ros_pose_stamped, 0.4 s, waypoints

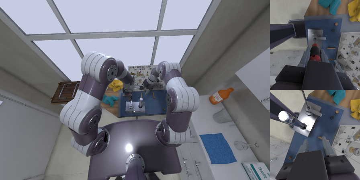R 454 -135 195, -19 36 -91, 87 50 1, 48. L 364 5 272, -1 0 -100, 97 -25 -1, 33. Base. Camera 12 -7 927, 53 -5 -84, -9 -100 0
right_pose: {position: {x: 0.4536, y: -0.1345, z: 0.1955}, orientation: {x: -0.490, y: -0.847, z: -0.108, w: 0.176}}
right_gripper: {position: 0.0483}
left_pose: {position: {x: 0.3642, y: 0.0054, z: 0.2717}, orientation: {x: -0.790, y: -0.613, z: 0.002, w: 0.003}}
left_gripper: {position: 0.0334}
base: {forward: 0.0000, left: 0.0000, turn_left: 0.000}

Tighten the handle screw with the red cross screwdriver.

right_pose: {position: {x: 0.4536, y: -0.1347, z: 0.1954}, orientation: {x: -0.490, y: -0.847, z: -0.108, w: 0.176}}
left_pose: {position: {x: 0.3638, y: 0.0058, z: 0.2689}, orientation: {x: -0.932, y: -0.364, z: 0.005, w: 0.000}}
left_gripper: {position: 0.0234}
